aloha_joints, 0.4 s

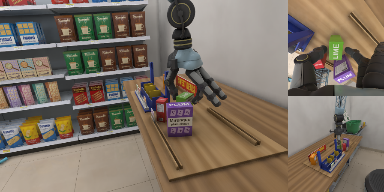R joints -8 74 -10 96 52 11 27, 699 -1 899, 6 -1 -100, 32 -95 3, 55, tips 0 -40 176, 30 123 158, 0 38 178, -30 125 156. Torso joints 877. Camera 303 -426 1126, 44 83 -36, 87 -49 -7
[-0.148, 1.291, -0.178, 1.670, 0.900, 0.194, 0.467, 0.36, 0.000, -0.040, 0.176, 0.030, 0.123, 0.158, 0.000, 0.038, 0.178, -0.030, 0.125, 0.156, 0.877]

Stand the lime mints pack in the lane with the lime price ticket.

[-0.148, 1.291, -0.177, 1.670, 0.900, 0.194, 0.466, 0.27, 0.000, -0.032, 0.176, 0.030, 0.124, 0.157, 0.000, 0.030, 0.178, -0.030, 0.123, 0.158, 0.877]
